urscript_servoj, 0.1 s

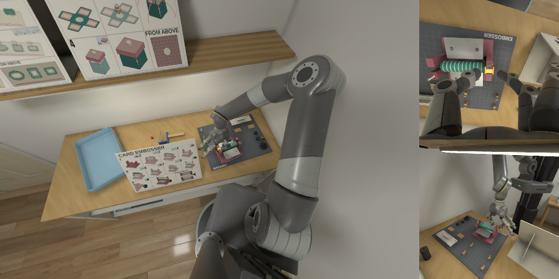R joints -2 54 41 115 -69 47 -64, 421 267 137, -7 -6 -100, -68 73 0, 34, tips 0 -30 176, 30 121 160, 0 27 178, -30 120 161. Torso joints 926. Base. Head 20 61. Camera 2 179 978, 46 17 -87, 35 -94 0
servoj([-0.0365, 0.9343, 0.7142, 2.0122, -1.2004, 0.8226, -1.1155])
rq_move(199)
set_thumb([0.000, -0.030, 0.176])
set_index([0.030, 0.121, 0.160])
set_middle([0.000, 0.027, 0.178])
set_ring([-0.030, 0.120, 0.161])
set_torso([0.926])
set_base([0.000, 0.000, 0.0000])
set_head([0.3525, 1.0582])

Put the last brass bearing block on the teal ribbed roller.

servoj([-0.0327, 0.9284, 0.7197, 2.0122, -1.1934, 0.8309, -1.1251])
rq_move(198)
set_index([0.030, 0.124, 0.158])
set_middle([0.000, 0.028, 0.178])
set_ring([-0.030, 0.124, 0.157])
